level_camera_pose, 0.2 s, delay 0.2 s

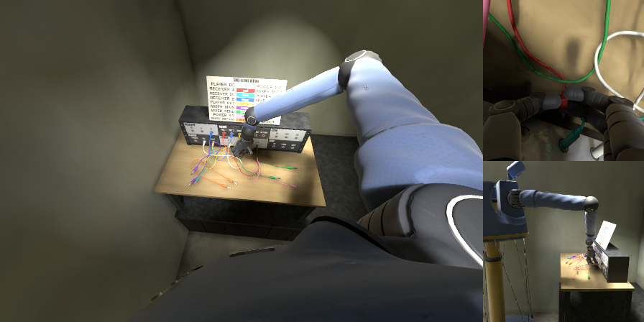R 9 850 704, -13 97 20, -92 -4 -39, 5, tips 0 -15 158, 15 9 158, -15 15 160. Head -19 53. Camera 854, 1 80 60, 100 -1 0
R502712426487597520408496461005t500500500i500500500m500500500 E500500

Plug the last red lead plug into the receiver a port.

R504710419487597520408496461000t500518487i500486493m500482491 E501500
